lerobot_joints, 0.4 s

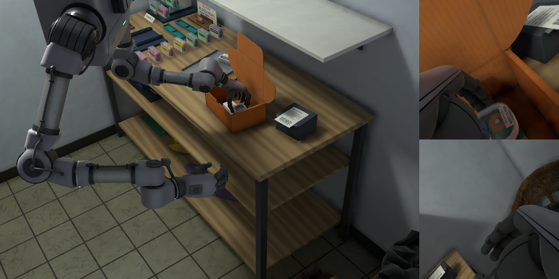R joints -26 33 112 106 -26 1, 387 -218 204, 25 93 -26, 97 -26 0, 26, tips 15 27 124, 22 67 126, 5 67 125, -13 67 122, -32 68 110. L joints -13 1 95 -19 -49 46, 409 313 54, 8 -11 -99, -82 -57 0, 47, tips 15 -15 124, 23 -77 125, 5 -78 125, -13 -71 122, -33 -72 109. Torso joints 595. Base. Camera 585 -1301 1205, -15 76 -63, 99 14 -6
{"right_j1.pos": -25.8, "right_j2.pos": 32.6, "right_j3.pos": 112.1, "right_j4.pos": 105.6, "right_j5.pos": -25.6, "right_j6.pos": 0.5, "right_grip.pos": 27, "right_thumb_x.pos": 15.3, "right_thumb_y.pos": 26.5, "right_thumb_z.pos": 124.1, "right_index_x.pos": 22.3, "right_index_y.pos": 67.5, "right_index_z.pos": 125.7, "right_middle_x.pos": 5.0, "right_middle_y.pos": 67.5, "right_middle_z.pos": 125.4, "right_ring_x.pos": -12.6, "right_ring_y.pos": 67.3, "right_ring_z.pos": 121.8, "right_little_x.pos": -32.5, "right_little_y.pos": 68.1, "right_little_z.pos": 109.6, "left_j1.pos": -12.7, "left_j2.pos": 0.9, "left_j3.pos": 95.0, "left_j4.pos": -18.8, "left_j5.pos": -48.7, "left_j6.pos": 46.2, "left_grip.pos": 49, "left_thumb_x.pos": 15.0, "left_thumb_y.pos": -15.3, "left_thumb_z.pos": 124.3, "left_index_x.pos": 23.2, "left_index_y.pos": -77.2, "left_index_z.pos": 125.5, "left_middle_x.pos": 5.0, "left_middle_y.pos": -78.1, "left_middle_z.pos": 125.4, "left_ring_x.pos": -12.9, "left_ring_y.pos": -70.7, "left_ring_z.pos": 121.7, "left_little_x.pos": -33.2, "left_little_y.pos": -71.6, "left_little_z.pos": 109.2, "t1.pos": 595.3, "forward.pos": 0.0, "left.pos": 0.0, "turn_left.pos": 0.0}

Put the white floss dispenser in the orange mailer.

{"right_j1.pos": -25.8, "right_j2.pos": 32.6, "right_j3.pos": 112.1, "right_j4.pos": 105.7, "right_j5.pos": -25.7, "right_j6.pos": 0.5, "right_grip.pos": 27, "right_thumb_x.pos": 15.3, "right_thumb_y.pos": 25.7, "right_thumb_z.pos": 124.5, "right_index_x.pos": 22.4, "right_index_y.pos": 67.1, "right_index_z.pos": 125.8, "right_middle_x.pos": 5.0, "right_middle_y.pos": 67.1, "right_middle_z.pos": 125.4, "right_ring_x.pos": -12.9, "right_ring_y.pos": 67.2, "right_ring_z.pos": 121.9, "right_little_x.pos": -32.3, "right_little_y.pos": 68.2, "right_little_z.pos": 109.6, "left_j1.pos": -12.3, "left_j2.pos": 0.9, "left_j3.pos": 92.1, "left_j4.pos": -19.7, "left_j5.pos": -46.2, "left_j6.pos": 47.4, "left_grip.pos": 51, "left_thumb_x.pos": 15.0, "left_thumb_y.pos": -14.2, "left_thumb_z.pos": 124.4, "left_index_x.pos": 23.2, "left_index_y.pos": -78.2, "left_index_z.pos": 125.5, "left_middle_x.pos": 5.0, "left_middle_y.pos": -79.1, "left_middle_z.pos": 125.4, "left_ring_x.pos": -12.9, "left_ring_y.pos": -71.7, "left_ring_z.pos": 121.7, "left_little_x.pos": -33.2, "left_little_y.pos": -72.7, "left_little_z.pos": 109.1, "t1.pos": 595.3, "forward.pos": 0.0, "left.pos": 0.0, "turn_left.pos": 0.0}
